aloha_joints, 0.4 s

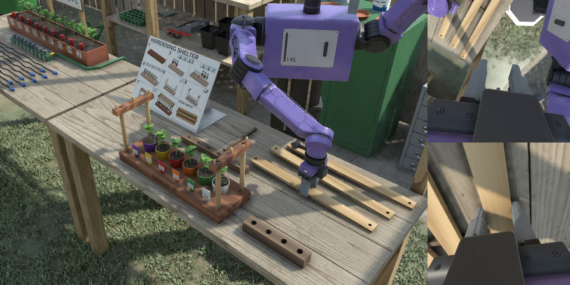R joints 88 0 64 59 -54 -82 26, 549 16 23, -3 -4 -100, 81 -59 0, 39. L joints 155 31 82 90 29 -149 30, 311 99 562, 0 0 -100, -99 17 0, 36. Torso joints 814. Base. Camera 1683 -158 1008, -81 -10 -58, -12 99 -1
[2.706, 0.538, 1.424, 1.577, 0.512, -2.603, 0.516, 0.38, 1.541, -0.002, 1.112, 1.025, -0.934, -1.435, 0.460, 0.42, 0.814, 0.000, 0.000, 0.000]

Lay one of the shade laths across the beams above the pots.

[2.709, 0.538, 1.423, 1.577, 0.515, -2.604, 0.517, 0.38, 1.717, 0.072, 1.179, 1.158, -0.800, -1.579, 0.543, 0.31, 0.813, 0.000, 0.000, 0.000]
